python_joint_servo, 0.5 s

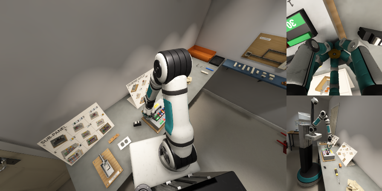R joints -4 28 134 -1 18 -40, 418 22 113, 0 -1 -100, 71 71 -1, 19, tips 0 -17 147, 16 -7 147, 11 14 147, -10 14 147, -16 -5 146. Torso joints 830. Base. Camera 16 169 921, 62 -15 -77, -23 -97 0
arm.servo_j([-0.064, 0.492, 2.347, -0.019, 0.306, -0.701])
arm.gripper.move(0.019)
arm.move_thumb(0.000, -0.017, 0.147)
arm.move_index(0.016, -0.007, 0.147)
arm.move_middle(0.011, 0.014, 0.147)
arm.move_ring(-0.010, 0.014, 0.147)
arm.move_little(-0.016, -0.005, 0.146)
torso.move(0.830)
base.move(0.000, 0.000, 0.000)

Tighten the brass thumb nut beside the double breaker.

arm.servo_j([-0.067, 0.491, 2.349, -0.024, 0.298, 0.358])
arm.gripper.move(0.004)
arm.move_thumb(0.000, 0.005, 0.133)
arm.move_index(-0.012, 0.006, 0.126)
arm.move_middle(-0.007, -0.010, 0.127)
arm.move_ring(0.007, -0.011, 0.125)
arm.move_little(0.011, 0.003, 0.127)
